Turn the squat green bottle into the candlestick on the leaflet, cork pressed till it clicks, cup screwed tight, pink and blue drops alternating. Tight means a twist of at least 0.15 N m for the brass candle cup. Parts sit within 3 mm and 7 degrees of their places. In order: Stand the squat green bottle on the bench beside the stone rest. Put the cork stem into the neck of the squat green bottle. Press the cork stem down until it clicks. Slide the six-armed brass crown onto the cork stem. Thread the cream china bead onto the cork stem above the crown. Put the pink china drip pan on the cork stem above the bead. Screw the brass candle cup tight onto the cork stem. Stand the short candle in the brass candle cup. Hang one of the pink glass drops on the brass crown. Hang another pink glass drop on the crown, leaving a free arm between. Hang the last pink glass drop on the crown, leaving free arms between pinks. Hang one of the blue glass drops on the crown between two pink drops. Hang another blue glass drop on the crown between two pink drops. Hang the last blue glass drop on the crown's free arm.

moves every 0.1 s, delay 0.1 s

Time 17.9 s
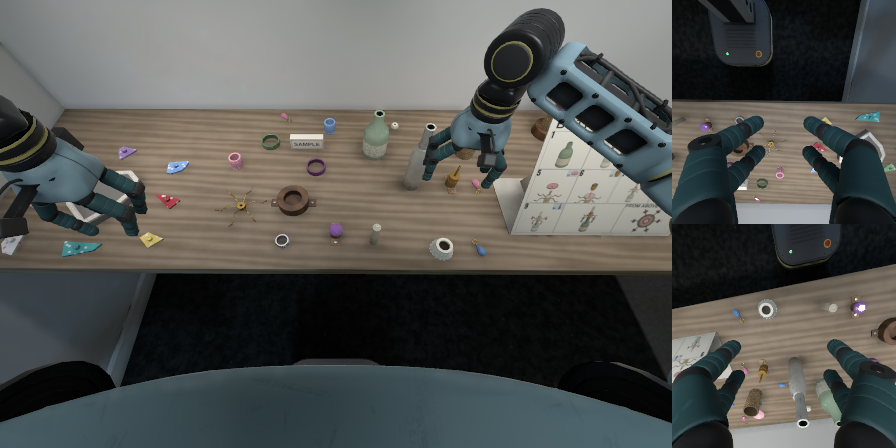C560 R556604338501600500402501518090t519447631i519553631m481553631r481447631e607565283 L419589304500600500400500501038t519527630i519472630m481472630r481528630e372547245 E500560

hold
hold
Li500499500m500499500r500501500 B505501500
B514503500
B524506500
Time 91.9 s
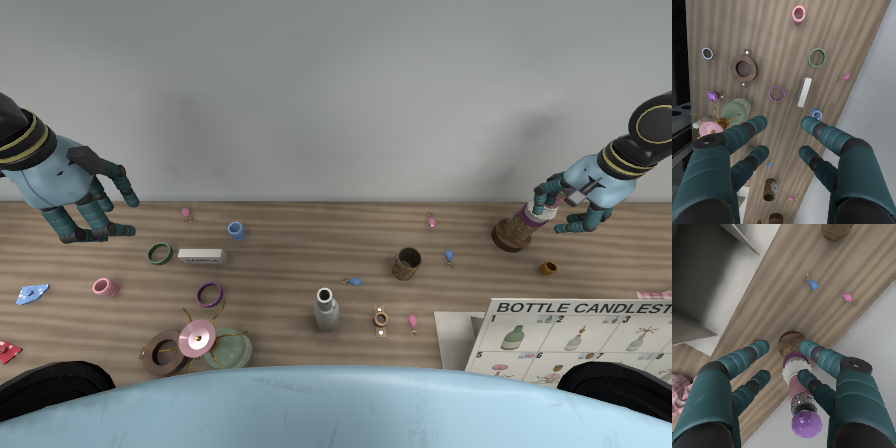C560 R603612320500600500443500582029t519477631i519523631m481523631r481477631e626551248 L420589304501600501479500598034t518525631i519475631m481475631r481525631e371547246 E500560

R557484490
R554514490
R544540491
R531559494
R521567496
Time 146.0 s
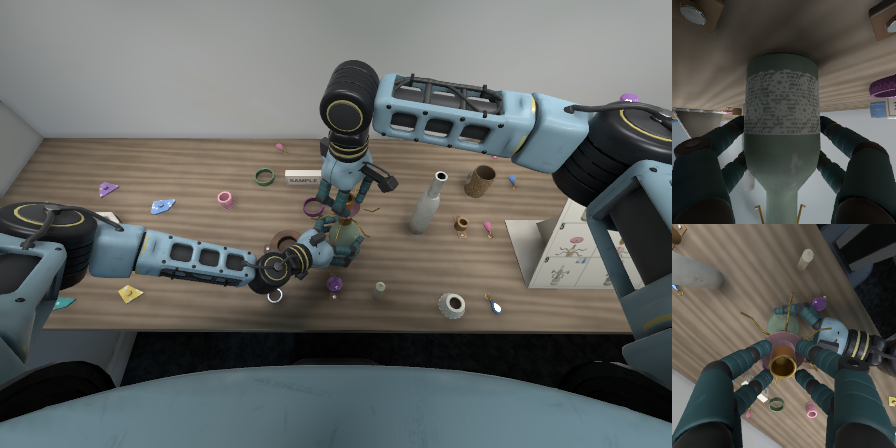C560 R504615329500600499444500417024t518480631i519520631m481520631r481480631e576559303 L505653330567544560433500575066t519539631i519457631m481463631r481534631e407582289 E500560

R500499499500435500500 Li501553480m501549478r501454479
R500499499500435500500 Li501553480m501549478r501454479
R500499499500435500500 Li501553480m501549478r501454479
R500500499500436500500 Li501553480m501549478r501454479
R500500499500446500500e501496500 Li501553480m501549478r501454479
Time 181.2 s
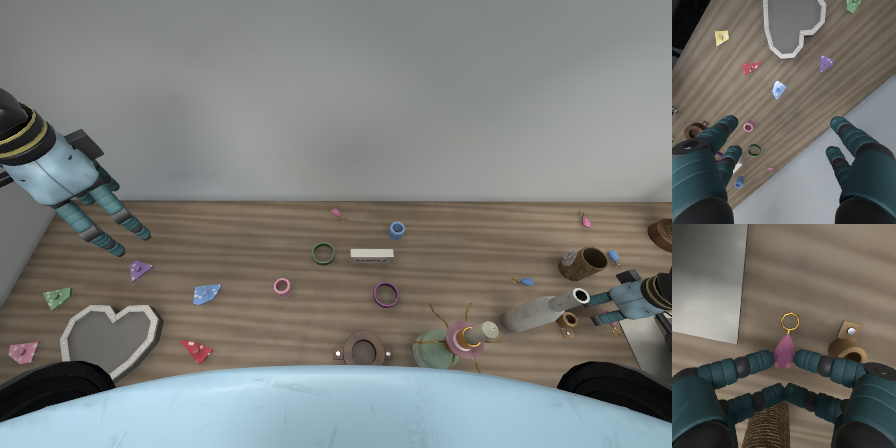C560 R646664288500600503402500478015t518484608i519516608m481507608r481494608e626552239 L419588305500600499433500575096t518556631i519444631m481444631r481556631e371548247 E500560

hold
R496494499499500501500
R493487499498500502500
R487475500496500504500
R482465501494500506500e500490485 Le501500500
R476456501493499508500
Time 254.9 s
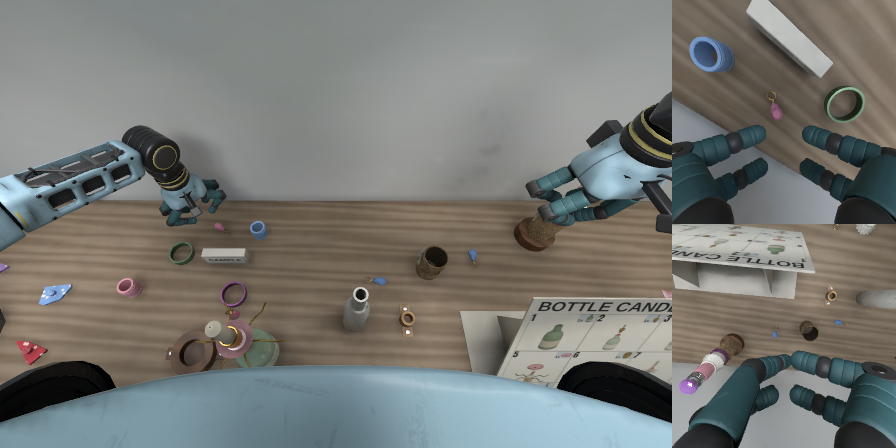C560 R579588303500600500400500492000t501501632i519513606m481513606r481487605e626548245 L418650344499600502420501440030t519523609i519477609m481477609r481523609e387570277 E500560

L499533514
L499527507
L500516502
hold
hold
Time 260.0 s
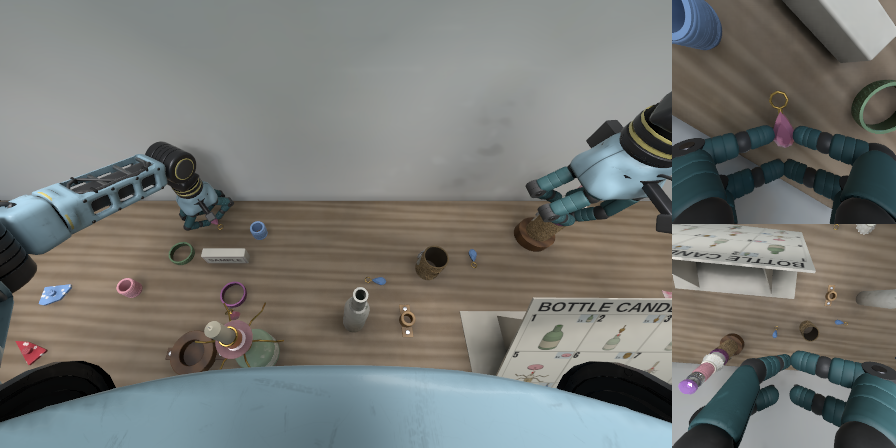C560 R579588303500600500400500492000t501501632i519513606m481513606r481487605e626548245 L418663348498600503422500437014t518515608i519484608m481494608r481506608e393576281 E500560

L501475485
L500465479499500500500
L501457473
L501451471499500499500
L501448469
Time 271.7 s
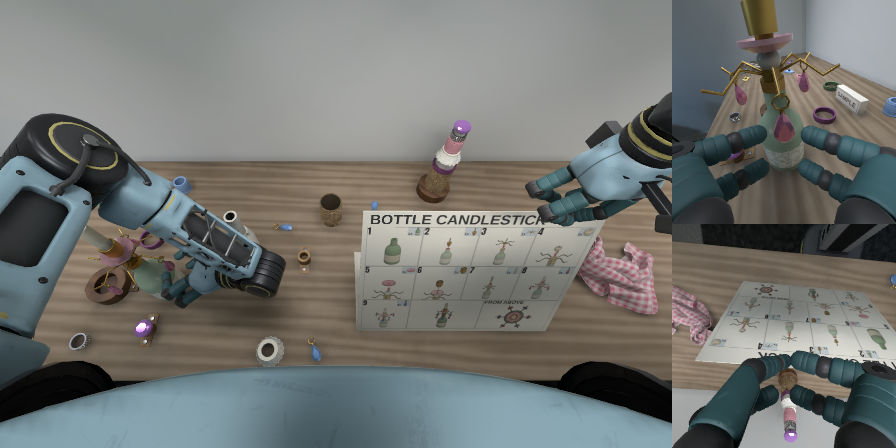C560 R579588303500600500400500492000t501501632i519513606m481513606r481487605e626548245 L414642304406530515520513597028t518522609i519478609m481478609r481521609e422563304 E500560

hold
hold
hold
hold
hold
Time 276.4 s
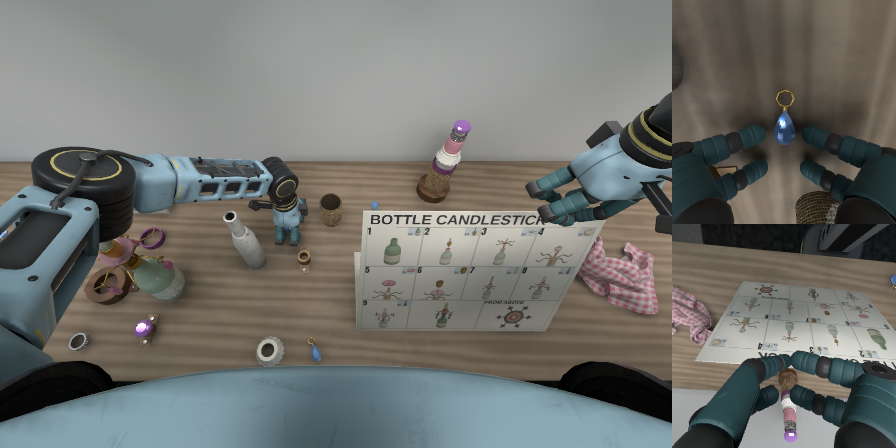C560 R579588303500600500400500492000t501501632i519513606m481513606r481487605e626547244 L471672343503600500511500599030t518523609i519477609m481477609r481523609e424572301 E500560

Lt500500501
Li500500501
Lt500496501i500504501m500505500r500495500
hold
Lt500496501i500504501
Lt500496501i500504501m500505500r500495500
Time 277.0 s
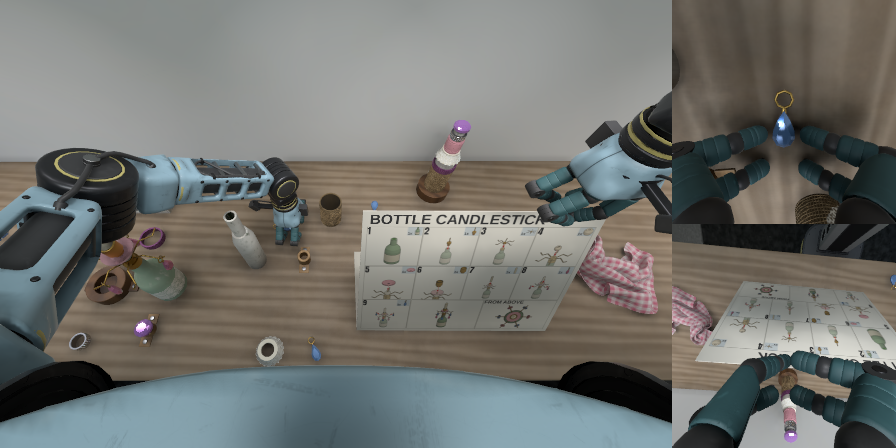C560 R579588303500600500400500492000t501501632i519513606m481513606r481487605e626548245 L471672344502600500511500599025t518520608i519479608m481480609r481521609e424573301 E500560

Lt500496501i500504501m500505500r500495500
Lt500496501i500504501m500505500
Lt500496501i500504501m500505500r500495500
Lt500501500i500499500m500505500r500495500
Li500499500m500505500r500495500
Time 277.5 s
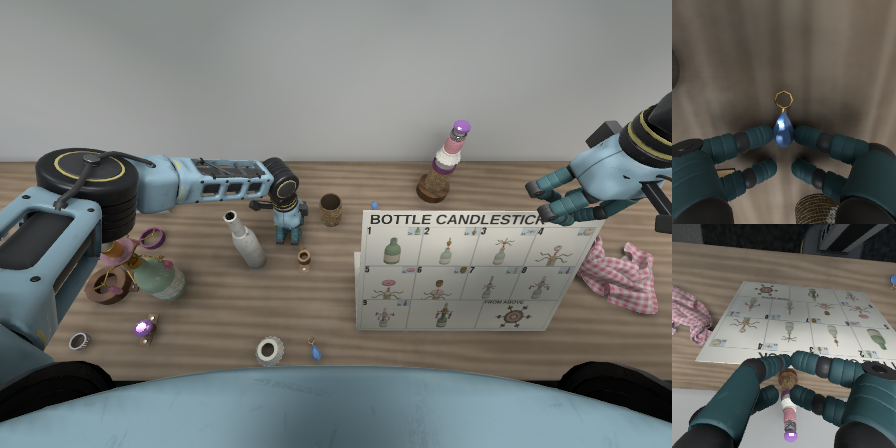C560 R579588303500600500400500492000t501501632i519513606m481513606r481487605e626548245 L471672344502600500511500599016t518515609i519483608m481486609r481515609e424572301 E500560

Lt500502500m500505500r500495500
Lm500505500r500495500
Lm500505500r500495500
Lr500495500
Lt500500501i500501500m500501499r500499499
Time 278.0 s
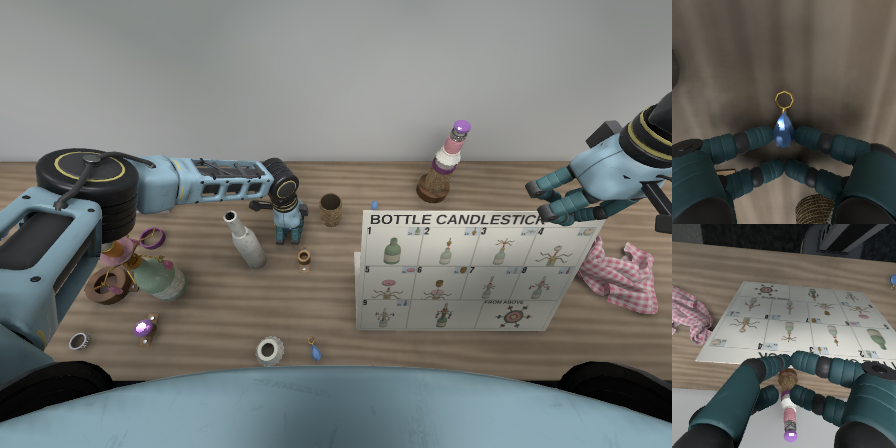C560 R579588303500600500400500492000t501501632i519513606m481513606r481487605e626548245 L471673344503600500511500599016t518516608i519484608m481493609r481507609e424573301 E500560

Lt500498499i500503499m500502497r500498497
hold
Li500504499m500503498r500497498
L499498499t500498500
L499495499
L499491499
L499487499
L499482499
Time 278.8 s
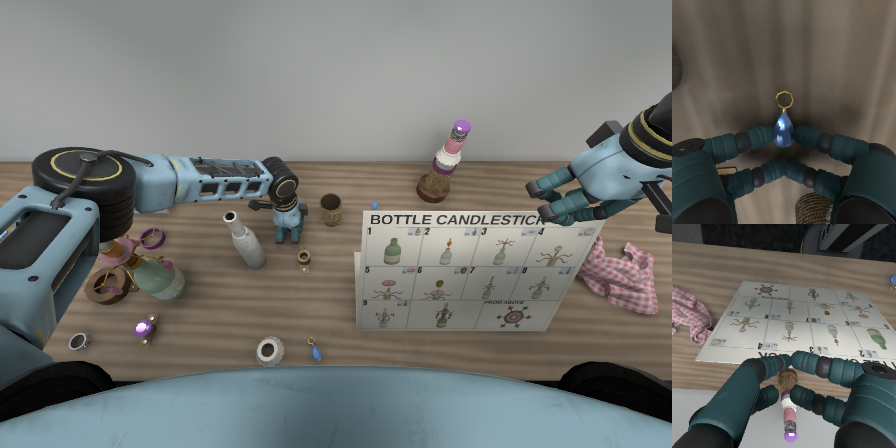C560 R579588303500600500400500492000t501501632i519513606m481513606r481487605e626548244 L471672344503600500511500599015t518515608i519484608m481494608r481506608e423572301 E500560

L500479499i500502499m500501499r500499499
L499482499
L499487499
Lt500499500
hold
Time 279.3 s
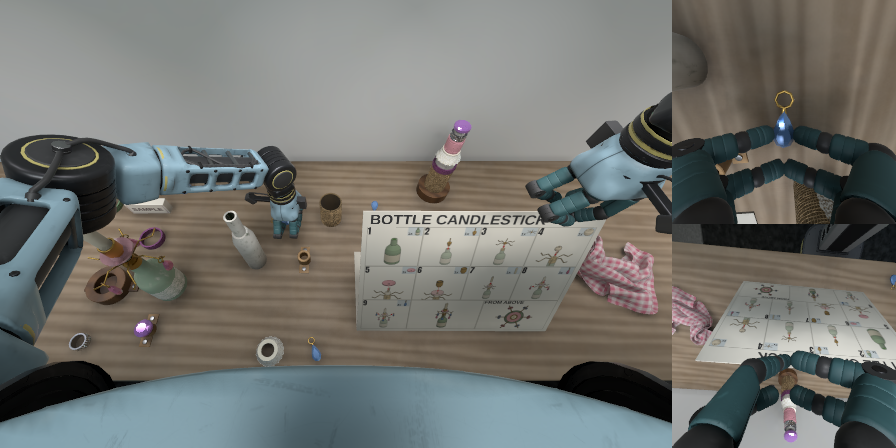C560 R579588303500600500400500492000t501501632i519513606m481513606r481487605e626547244 L471664344503600500511500599015t518515608i519484608m481494608r481507608e420568302 E500560

hold
L494490499498498501500
L487481499496494502500
L476473505494488505500
L468472512492483509500e500486503
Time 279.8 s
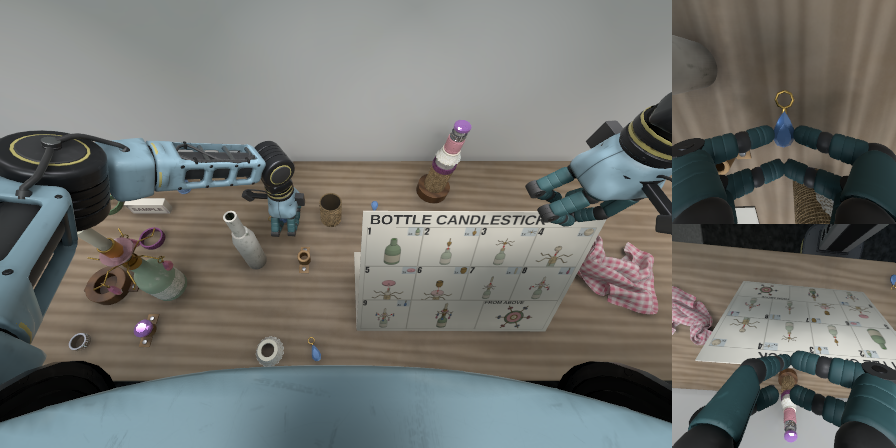C560 R579588303500600500400500492000t501501632i519513606m481513606r481487605e626547244 L470662343502600499509501600015t518515609i519484608m481494608r481507608e418566301 E500560

L461474521489479512500e513490506
L458478527488476513500t500498499m500503499r500498499
L457480528488475515500i500503499r500497499
L456481524488474516500t500497498m500503498r500497498
L457480514489474517500i500504498m500503498
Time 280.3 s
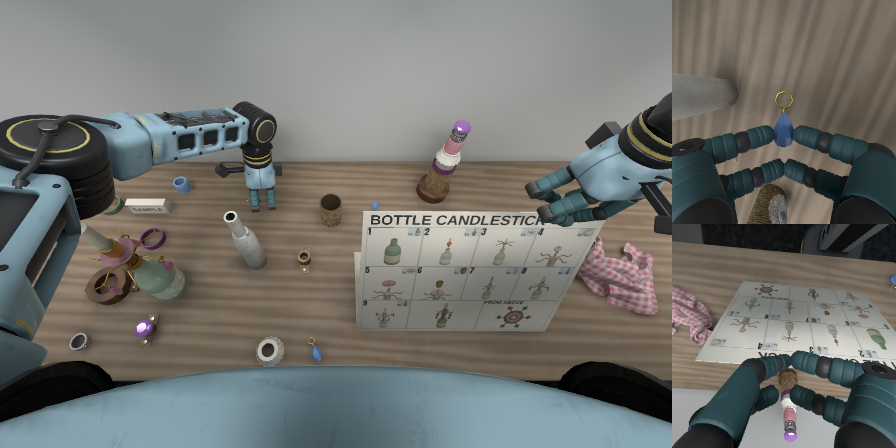C560 R579588303500600500400500492000t501501632i519513606m481513606r481487605e626547244 L452650353488597481475516595015t518515609i519484608m481494608r481507608e423563304 E500560

L458480502490475518500
L460479488491476519500r500497498
L462479476491477520500
L464480465492478520500
L466481458493480519500e452479497
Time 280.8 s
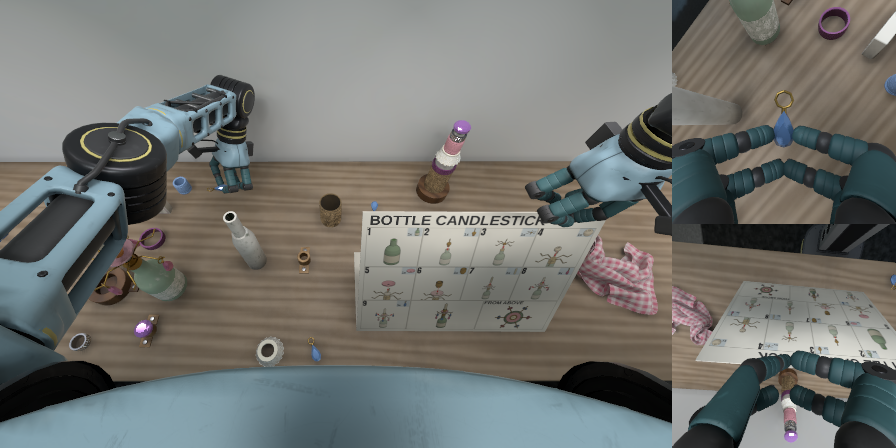C561 R579588303500600500400500492000t501501632i519513606m481513606r481487605e626547244 L433641353475588459436517575014t518515608i519484609m481494608r481507608e434566304 E500560

L468482454493481519500e454478493
L469483454493483518500
L469490461494486514500
L469498469496491510500
L476504478
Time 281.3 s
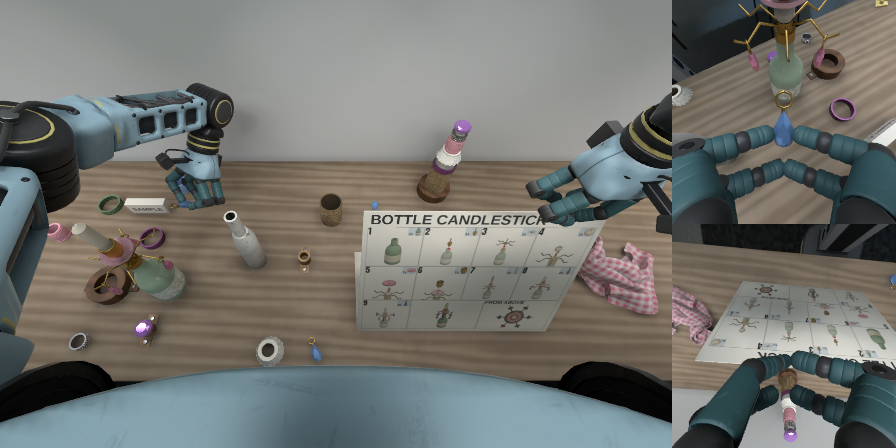C560 R579588303500600500400500492000t501501632i519513606m481513606r481487605e626547244 L419633335466575443415502553014t518515608i519484609m481494608r481507608e414557302 E500560

L485506484498498502500t500498499
L493504491t500499500i500502499m500502499r500498499
hold
hold
L500500498
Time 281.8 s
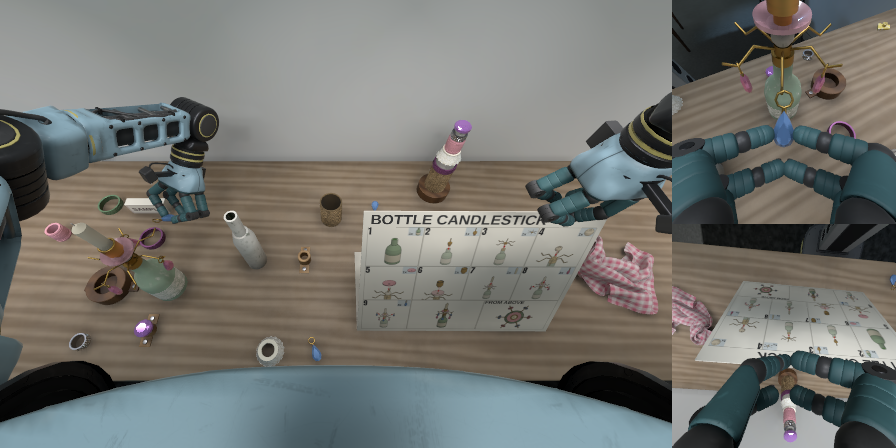C560 R579588303500600500400500492000t501501632i519513606m481513606r481487605e626547244 L413635329466572440413500549015t518515609i519484609m481494608r481507608e408557299 E500560

hold
hold
hold
L499502495502501500500
L498505491
L496507488502501499500
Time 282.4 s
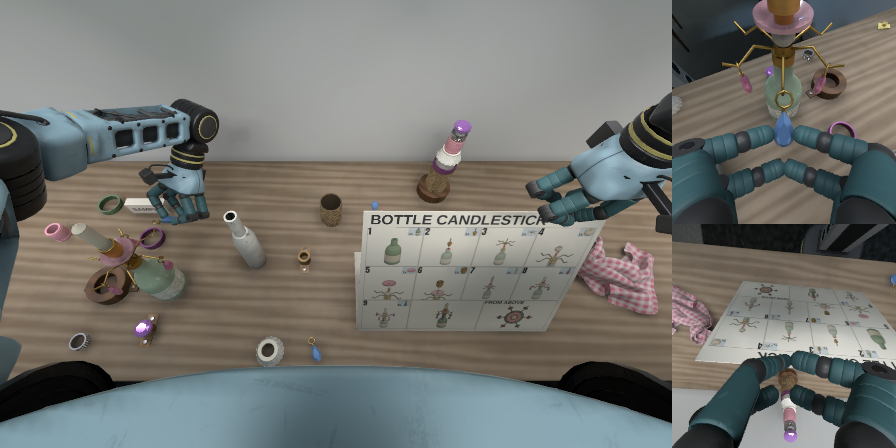C561 R579588303500600500400500492000t501501632i519513606m481513606r481487605e626547244 L413635328465572441413499550015t518515609i519484609m481494609r481507609e408557299 E500560

L495508487
L495508489
L496508492
L497505495
Lm500501499r500499499
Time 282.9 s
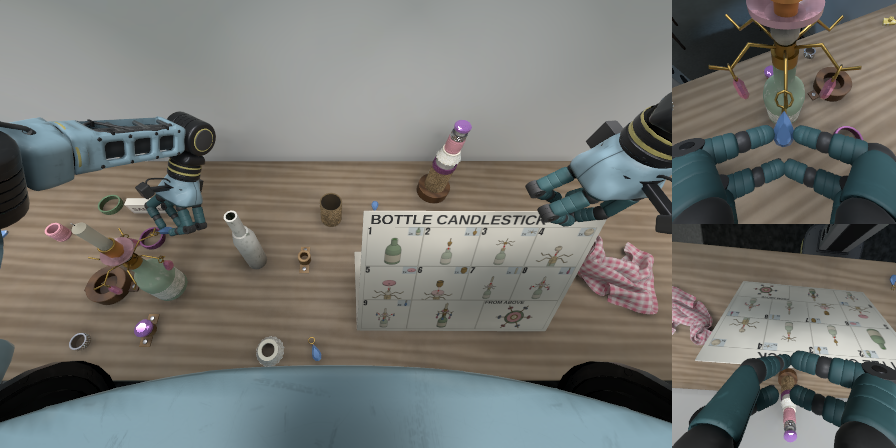C560 R579588303500600500400500492000t501501632i519513606m481513606r481487605e626547244 L411639324465573442414499550015t518515609i519484609m481494609r481507609e404557296 E500560

Lt500499500i500501500
Lt500501500i500499500m500499500r500501500
Lt500503500i500497500m500497500r500503500
Lt500506500i500495500m500495500r500505500
Lt500509500i500491500m500486500r500514500
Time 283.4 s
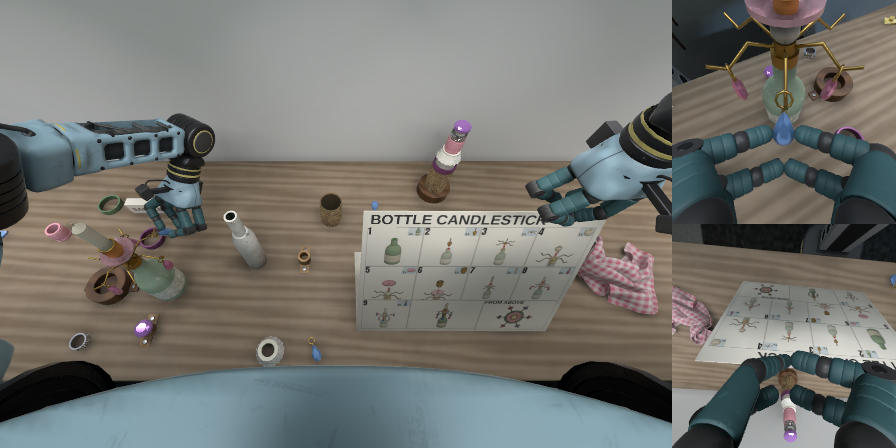C560 R579588303500600500400500492000t501501632i519513606m481513606r481487605e626547244 L411639323466573441414500550018t518517609i519482609m481492609r481508609e403558296 E500560

Lt500504500i500495500m500487500
Li500498500
Li500501500m500495500
hold
hold
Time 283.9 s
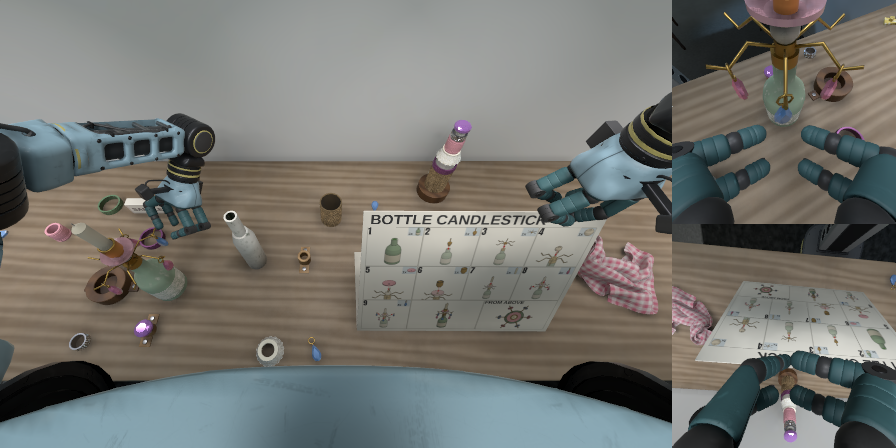C560 R579588303500600500400500492000t501501632i519513606m481513606r481487605e626547244 L411639323466573441414500550029t518522609i519477609m481479609r481521609e403558296 E500560

hold
hold
hold
hold
hold
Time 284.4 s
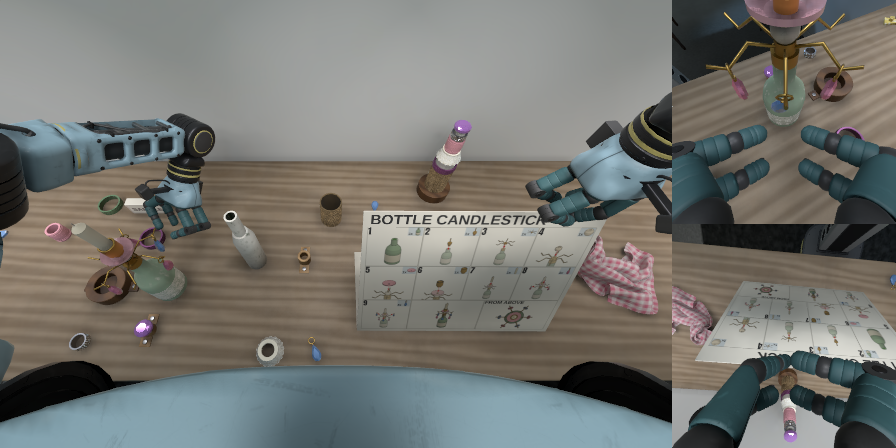C560 R579588303500600500400500492000t501501632i519513606m481513606r481487605e626547244 L411639323466573441414500550028t518522609i519478609m481478609r481522609e403558296 E500560

hold
hold
hold
hold
hold
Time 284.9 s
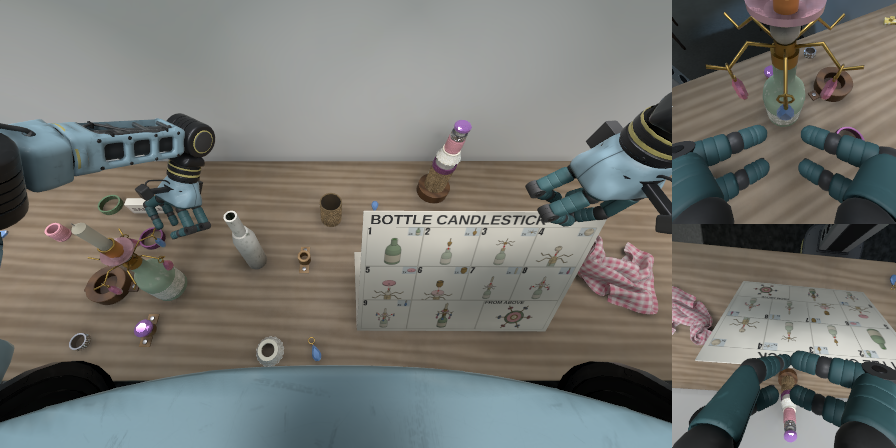C560 R579588303500600500400500492000t501501632i519513606m481513606r481487605e626547244 L411639323466573441414500550028t518522609i519478609m481478609r481522609e403558296 E500560

hold
L505496507
L511490515500501499500t500501500i500499500m500498500r500501500
L517480519500504497500
L521470516500507494500e510485507
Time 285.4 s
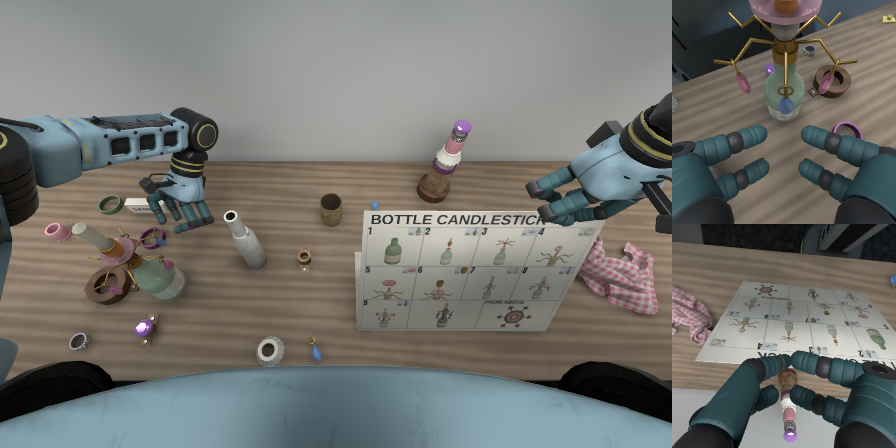C560 R579588303500600500400500492000t501501632i519513606m481513606r481487605e626548244 L413637327466574442414500551029t518522609i519478609m481478609r481522609e406558297 E500560

L525456505500513488500e496473501
L527444493499519483500
L529437484499523479500
L530437479499526478500
L534448477499529476500
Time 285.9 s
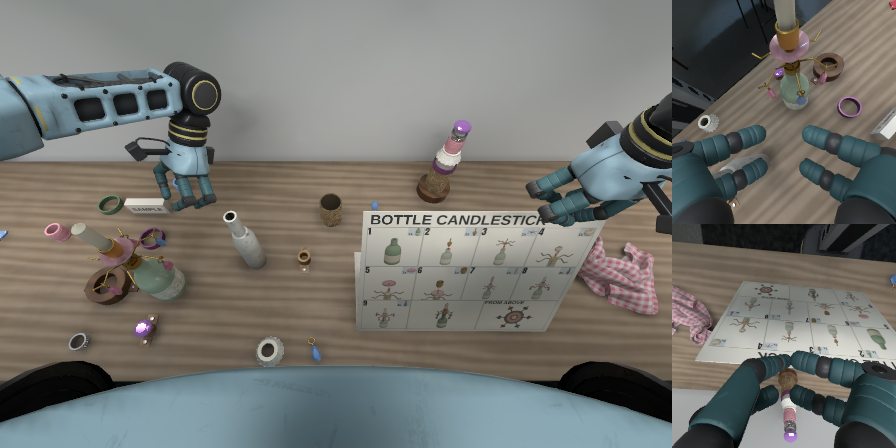C560 R579588303500600500400500492000t501501632i519513606m481513606r481487605e626547244 L425615327469581450432518571030t518523609i519477609m481477609r481523609e402546296 E500560

L537463476499533476500e487484488
L540479475499535476500e491490491
L541490474500536476500e494495494
L542496473501537477500
L542499473502538477500
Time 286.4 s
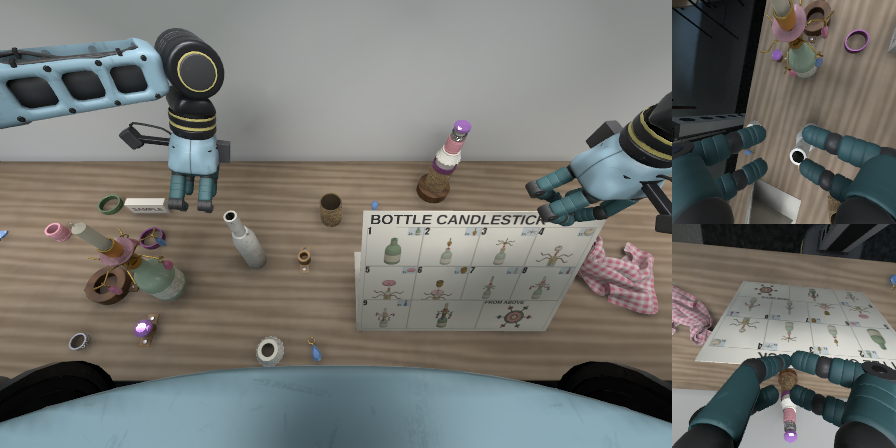C560 R579588303500600500400500492000t501501632i519513606m481513606r481487605e626548245 L443603317478591464487533593030t518523609i519477609m481477609r481523609e395539290 E500560

L541503474503539479500
L540509474504539480500
L536526477505537483500e506511506
L531545480505535486500e507517508
L527560482506533488500e510525510
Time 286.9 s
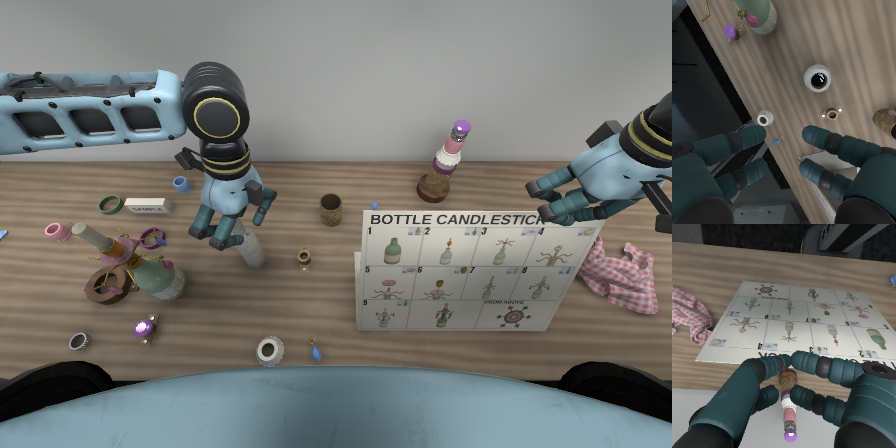C560 R579588303500600500400500492000t501501632i519513606m481513606r481487605e626548245 L459606307487597479545524586030t518523609i519477609m481477609r481523609e396542291 E500560

Re500501501 L524567484507532489500e511530510
L522567484507531490500e512531509
L520563485506529490500e512530507
L516553487505524492500
L512541490504518493500
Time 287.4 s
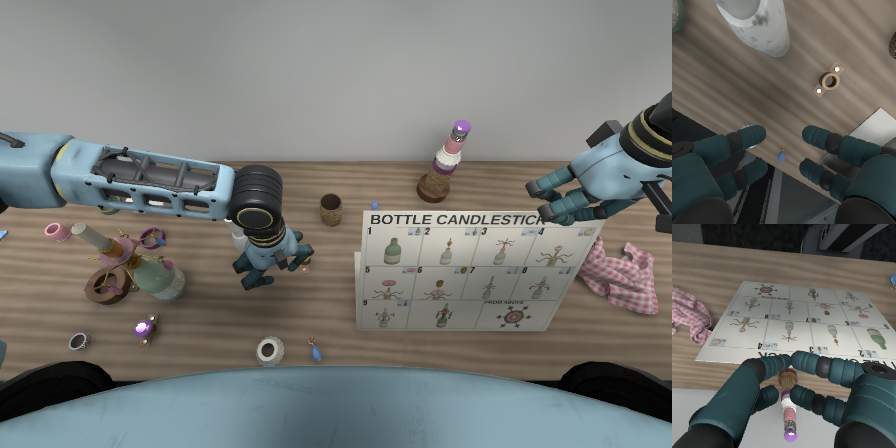C560 R579588303500600500400500492000t501501632i519513606m481513606r481487605e626548245 L470634301495600492583508555030t518523609i519477609m481477609r481523609e401554295 E500560

L508527493503511495500
L504516495503506497500
L502509497502504498500
L501506498
L501504498500502499500
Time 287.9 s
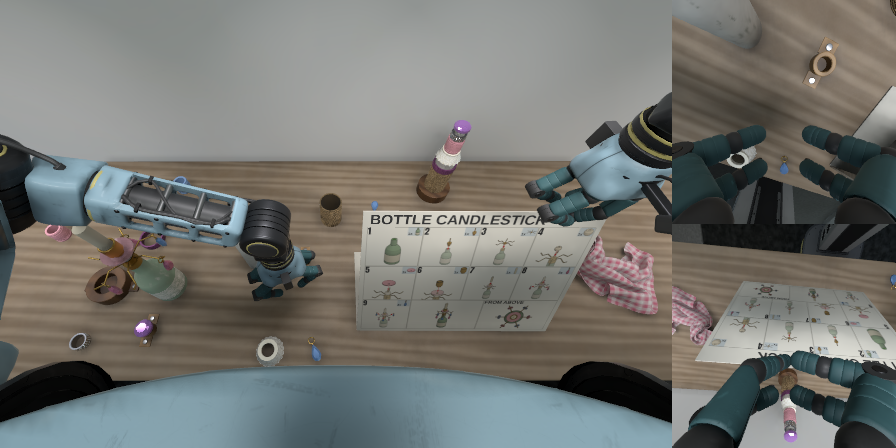C560 R579588303500600500400500492000t501501632i519513606m481513606r481487605e626548245 L474647298501600497592500539030t518523609i519477609m481477609r481523609e404560296 E500560

hold
hold
hold
B499500500
B492497500
L499499499 B479492500
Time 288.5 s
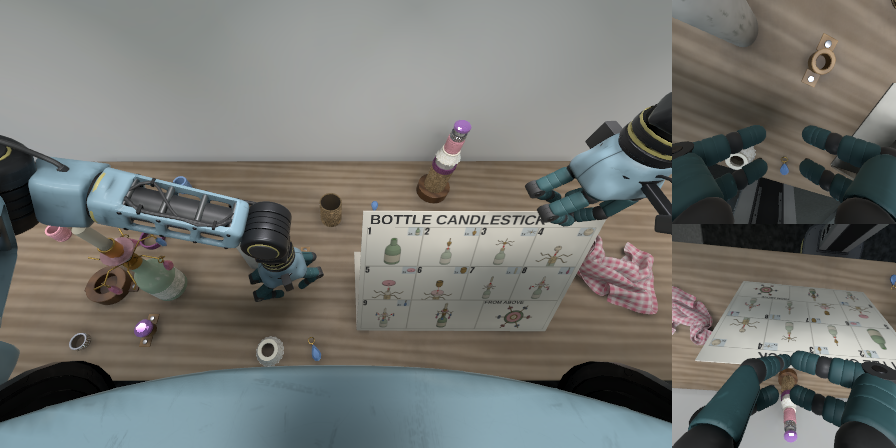C560 R579588303500600500400500492000t501501632i519513606m481513606r481487605e626548244 L475648298502600496593500537030t518523609i519477609m481477609r481523609e404561296 E500560

B465486500
B455482500
B449479500
B448479500
B452481500
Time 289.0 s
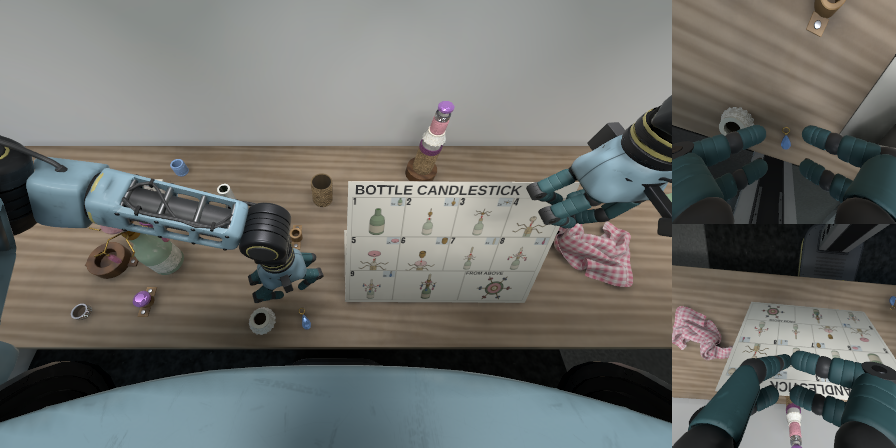C560 R579588302500600501400500492000t501501632i519513606m481513606r481487605e626547244 L475648298502600497593500537030t518523609i519477609m481477609r481523609e404561296 E500560

L498501503500500500500 B461484500
B473489500
B487495500
hold
hold
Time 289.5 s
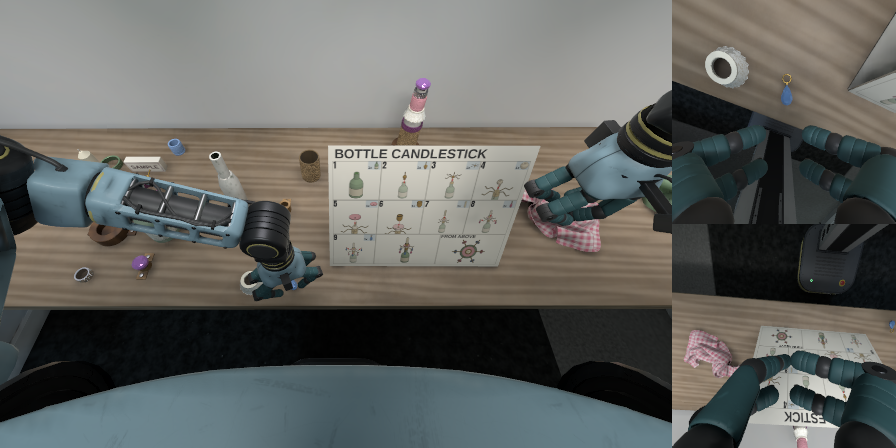C560 R578588304500600501400500492000t501501632i519513606m481513606r481487605e625548247 L474648299501600497593500537030t518523609i519477609m481477609r481523609e403561298 E500560

hold
hold
L501499496
hold
hold
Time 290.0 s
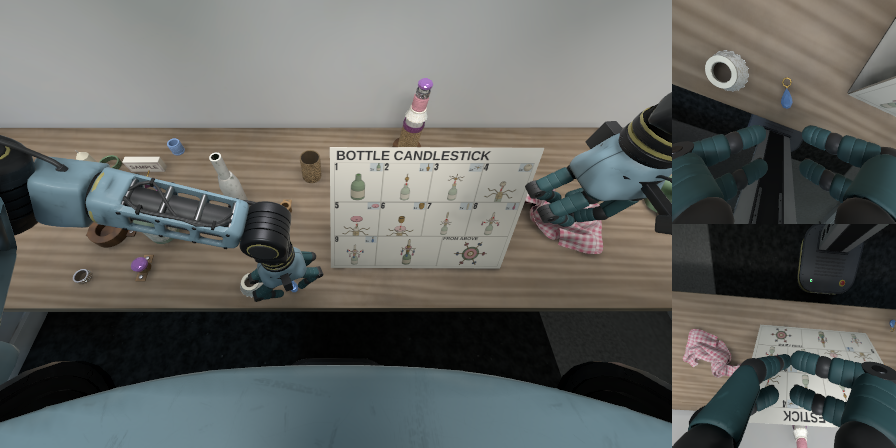C560 R579588303500600500400500492000t501501632i519513606m481513606r481487605e626547244 L475648298501600497593500537030t518523609i519477609m481477609r481523609e404561296 E500560

hold
hold
hold
hold
L500508498
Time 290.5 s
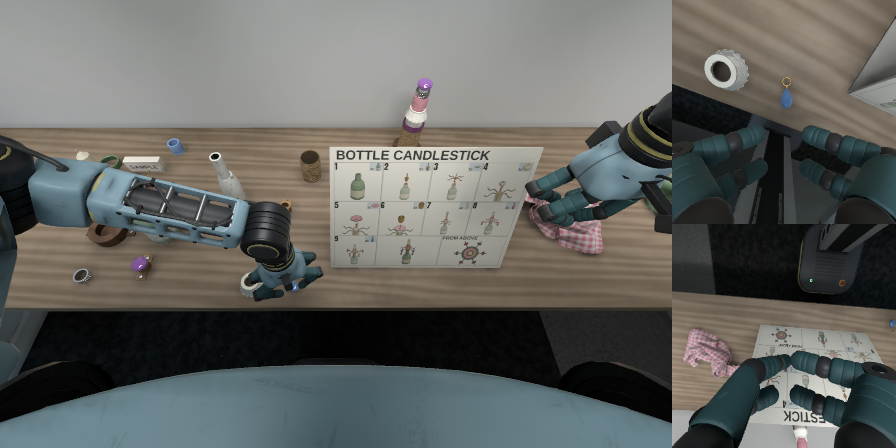C561 R579588303500600500400500492000t501501632i519513606m481513606r481487605e626548244 L475648298501600497593500537030t518523609i519477609m481477609r481523609e404561296 E500560

L500517499
L500529499
L500534499
L500532498
L499525498
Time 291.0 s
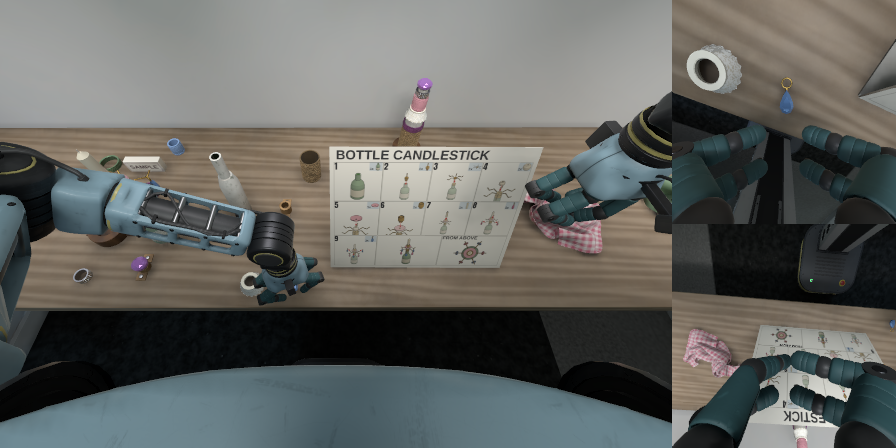C560 R579588303500600500400500492000t501501632i519513606m481513606r481487605e626548245 L475657298501600496593500538030t518523609i519477609m481477609r481523609e407566297 E500560

L499514498
hold
hold
hold
hold
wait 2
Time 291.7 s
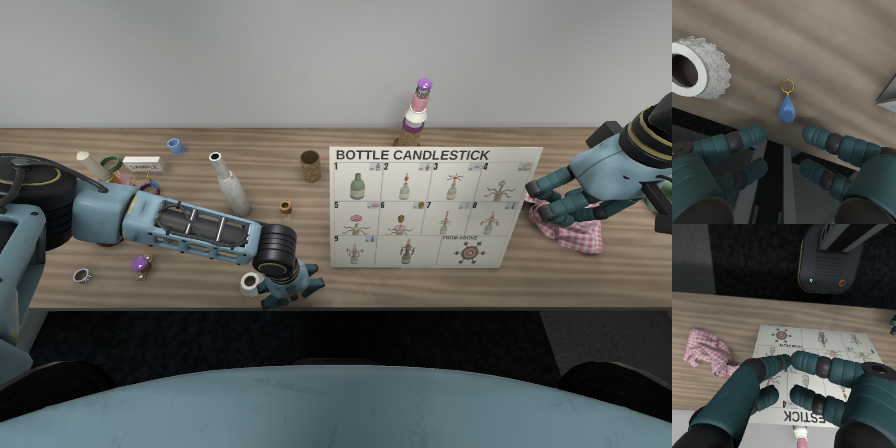C560 R579588303500600500400500492000t501501632i519513606m481513606r481487605e626548245 L475663298501600497593500537030t518523609i519477609m481477609r481523609e408569296 E500560

L500508501
L501516503
L501520503501499500500
L500519503
L500516501
L499513500
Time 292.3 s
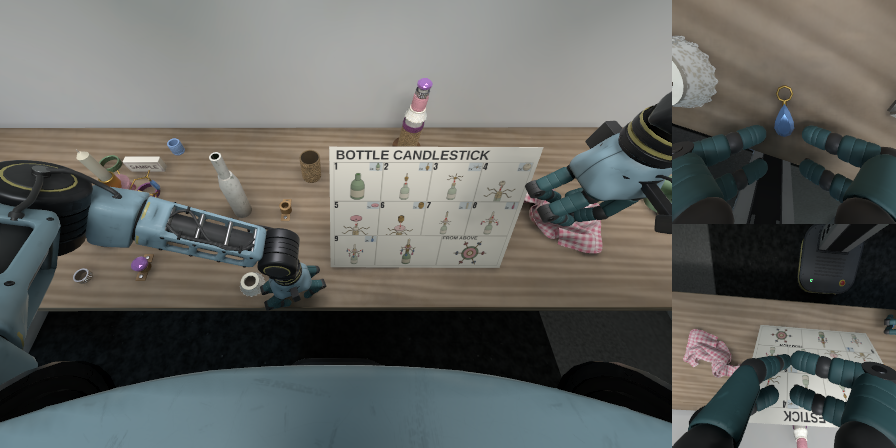C560 R579588303500600500400500492000t501501632i519513606m481513606r481487605e626548245 L475669299501600497593500538030t518523609i519477609m481477609r481523609e411573296 E500560

hold
L499503499
Lt500495500i500504500m500505500r500495500
Li500504501
Li500504501m500505500r500495500
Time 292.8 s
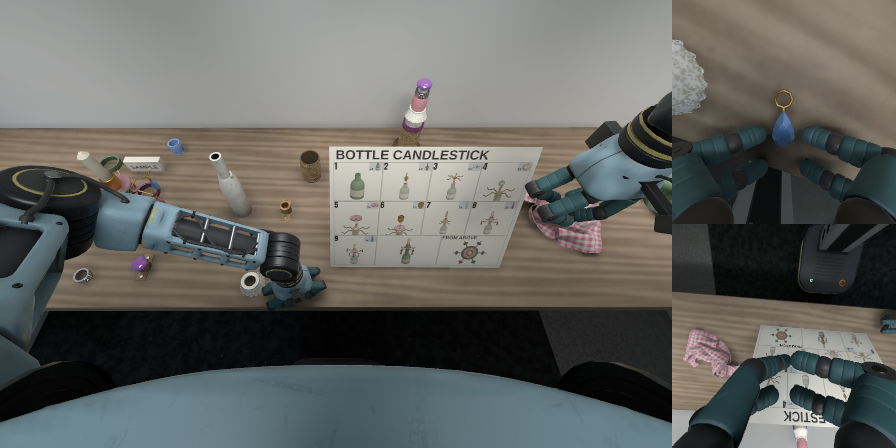C560 R579588303500600500400500492000t501501632i519513606m481513606r481487605e626548245 L475672300501600498592500538029t518522608i519477608m481477609r481522609e412574296 E500560

Lt500496501i500504501m500505500r500495500
Lt500496501i500504501m500505500r500495500
Lt500496501i500504501m500505500r500495500
Lt500496501i500504501m500505500r500495500
Lt500501501i500499501m500505500r500495500
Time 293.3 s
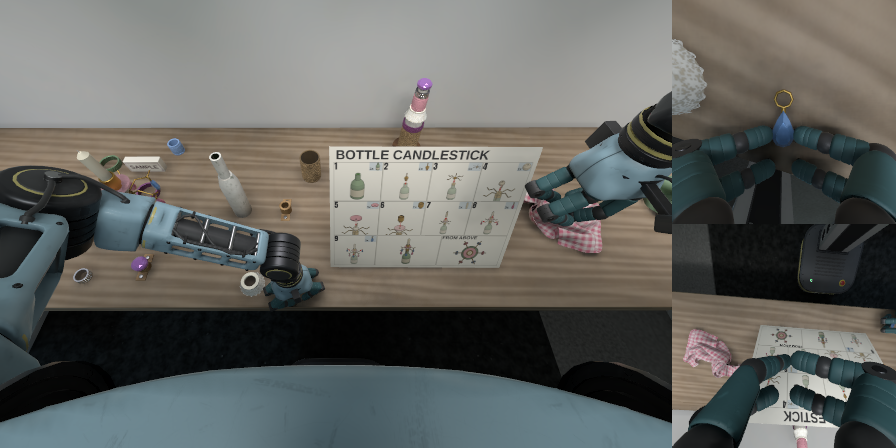C560 R579588303500600500400500492000t501501632i519513606m481513606r481487605e626548245 L475673300501600498592500538016t518515608i519483608m481485609r481515609e412574296 E500560

Lm500505500r500495500
Lm500505500r500495500
Lm500505500r500495500
Lm500505500r500495500
Li500499501m500501500r500501500
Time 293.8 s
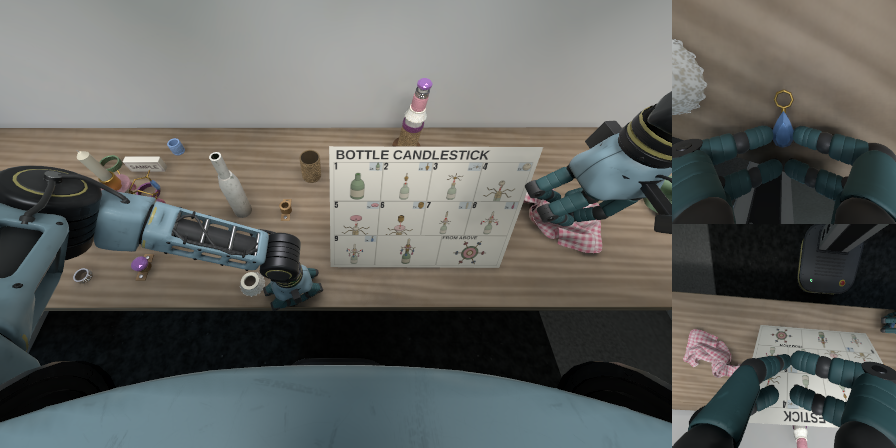C560 R579588303500600500400500492000t501501632i519513606m481513606r481487605e626548245 L475673299501600498592500538016t518515608i519483608m481492609r481508609e412574296 E500560

Lt500499500i500502500m500501499r500499499
Lt500498499i500503499m500502497r500498497
hold
L499500499i500504499r500497498
L499497499
L499493500
L499489500
L499485499
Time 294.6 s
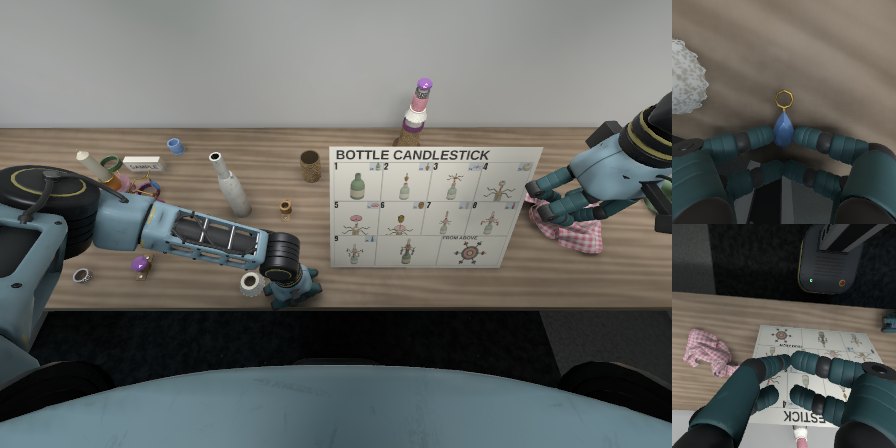C560 R579588303500600500400500492000t501501632i519513606m481513606r481487605e626548245 L475672299501600498592500538015t518515608i519484608m481493607r481506608e411574296 E500560

L499481499t500499500i500502499m500501500r500499500
L500481499i500501499
L500485499
L499491499
hold
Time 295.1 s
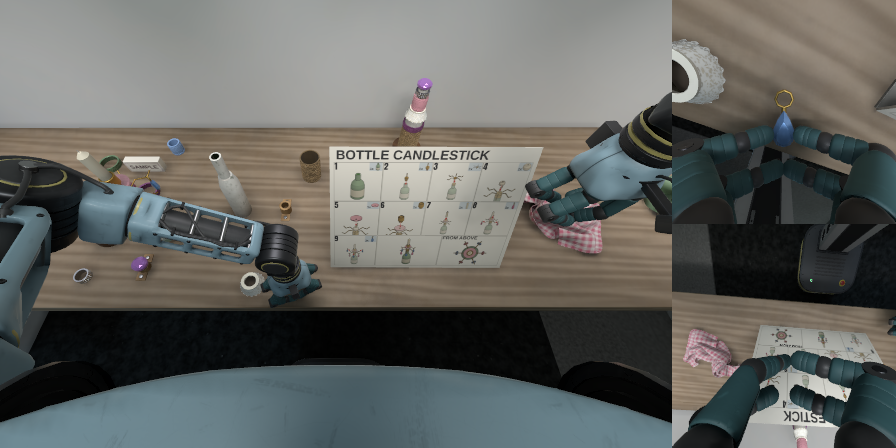C560 R579588303500600500400500492000t501501632i519513606m481513606r481487605e626548245 L475665299501600498592500538015t518515609i519484608m481493608r481506608e409570296 E500560

hold
L500499499
hold
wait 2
L492497501503500502500
L483494502507499504500
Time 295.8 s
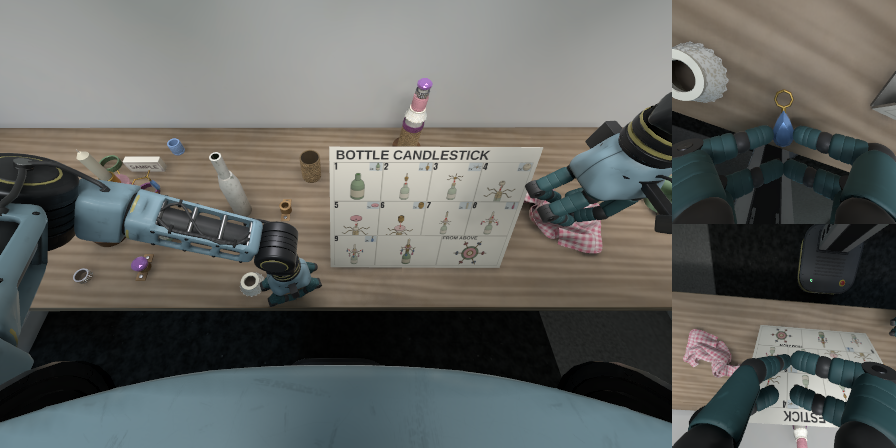C560 R579588303500600500400500492000t501501632i519513606m481513606r481487605e626548245 L475663299501600497592500538015t518515609i519483608m481493608r481506608e409569297 E500560

L471489505512498508500
L461486507516498510500
L454483509520497512500
L450481510522497513500t500498499i500503499r500498499
L448480510523497514500m500502499
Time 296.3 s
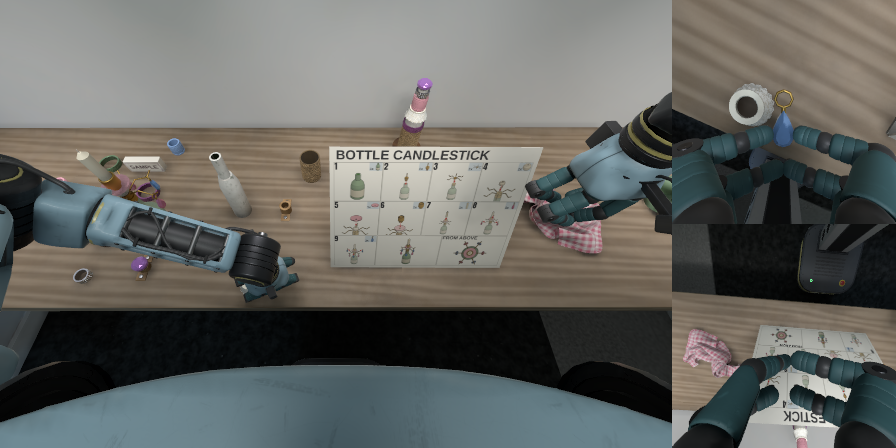C560 R579588303500600500400500492000t501501632i519513606m481513606r481487605e626548245 L460658303488597519591503541015t518515609i519483608m481493608r481506608e402565294 E500560

L448480510523497514500r500497498e475498480
L447481510523497514500t500497499i500504498m500503498e470506471
L447481510523497514500e469510465
L446481511524498513500e470511459
L446481510524498513500e472508458
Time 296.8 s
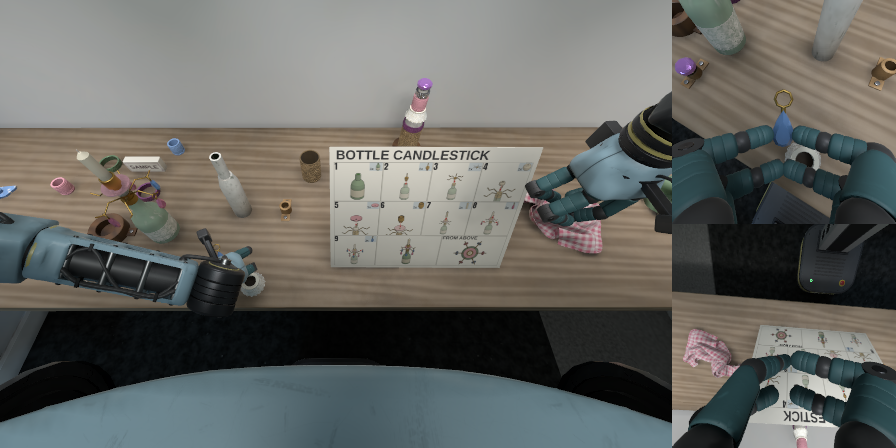C560 R579588303500600500400500492000t501501632i519513606m481513606r481487605e626548245 L437649309469581550588505547014t518514609i519484609m481493608r481506608e390564283 E500560

L446481511524498513500e474505457
L446481510524499512500e478501458
L446482511524500512500e480498458
L446482511524501511500e484496461
L448485513522501511500e488495469
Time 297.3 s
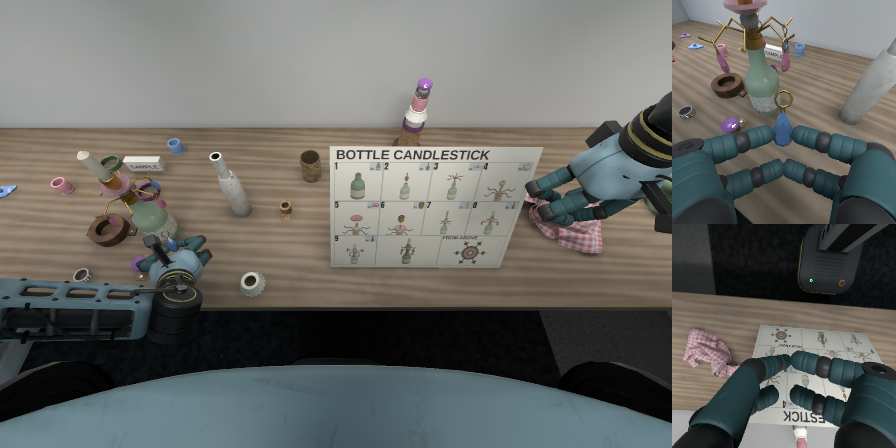C560 R579588303500600500400500492000t501501632i519513606m481513606r481487605e626548245 L413640315456551574587503550014t518514609i519484609m481493608r481506608e378566264 E500560

L453489514519501509500e493495480
L465496515513501506500
L478501515
L490503510503500501500
Lt500498499
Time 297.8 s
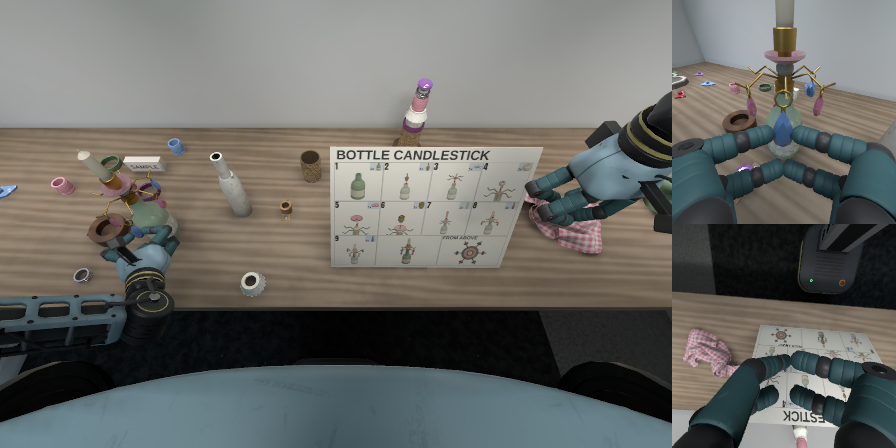C560 R579588303500600500400500492000t501501632i519513606m481513606r481487605e626548245 L396637323453530583587500549014t518514609i519484609m481493608r481506608e375564256 E500560

Lt500499499i500503498m500502499r500499499
hold
hold
Li500502499
hold
